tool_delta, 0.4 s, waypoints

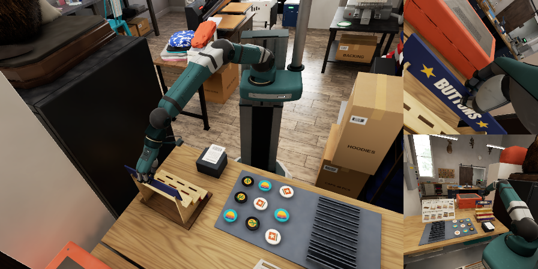R -285 707 543, -14 99 3, -54 -5 -84, 1, tips 15 39 124, 24 55 125, 6 56 125. Base. Camera 1845, -9 68 73, 99 13 0

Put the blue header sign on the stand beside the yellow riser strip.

R501501503500500500499t501508498i499497499m500495498 B500500500
